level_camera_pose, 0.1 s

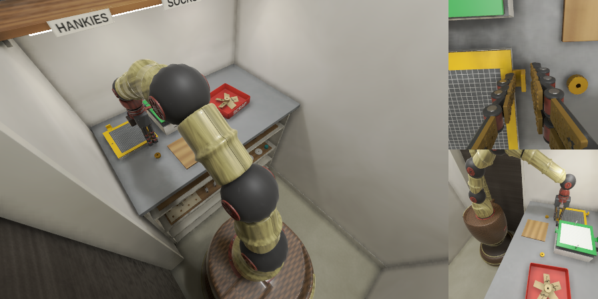R -343 669 558, 0 100 1, 65 1 -76, 20. Base. Camera 1512, 0 80 60, 100 0 0
R414667390500600501565501424020 B500500500

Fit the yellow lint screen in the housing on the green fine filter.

R414667389500600500565500424000
